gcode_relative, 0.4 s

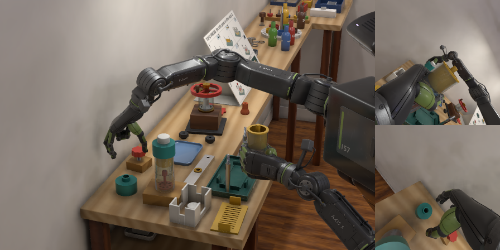R 591 -423 130, -14 8 -99, 86 -49 -16, 78, tips 15 0 124, 23 93 125, 6 93 126, -10 40 66, -21 39 60. L 357 -138 219, -35 -94 5, -94 34 -5, 10, tips 14 -25 122, 17 -55 122, 5 -45 120, -13 -49 120, -29 -62 108. Base. Camera 1237 1074 978, -44 -79 -43, -87 50 -1

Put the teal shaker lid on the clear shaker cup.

T1 G91 G1 X12.7 Y1.4 Z-29.7 A0.0 B0.0 C0.0 S77.6
T2 G91 G1 X0.0 Y0.0 Z0.0 A0.0 B0.0 C0.0 S0.0
